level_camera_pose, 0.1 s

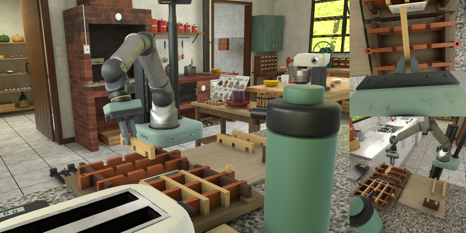R -141 279 920, 22 93 -29, -80 1 -60, 13. Base. Camera 395, -1 22 98, 100 3 0
R465570480522593471420501440013 B500500500

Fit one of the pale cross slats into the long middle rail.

R454572472522593470420500441000
